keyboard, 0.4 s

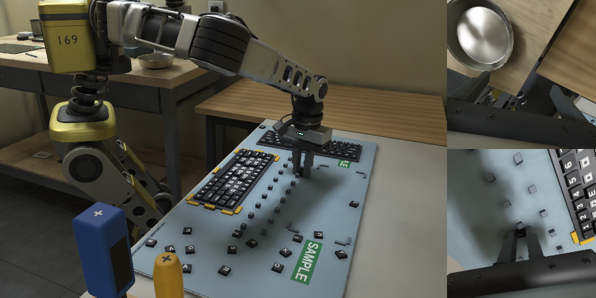R 189 432 788, 0 100 0, -75 0 66, 18. L -175 216 1403, 0 100 0, 98 0 -19, 110. Base. Camera 452, 0 43 90, 100 0 0

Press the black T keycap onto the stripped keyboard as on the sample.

R> r1 x3
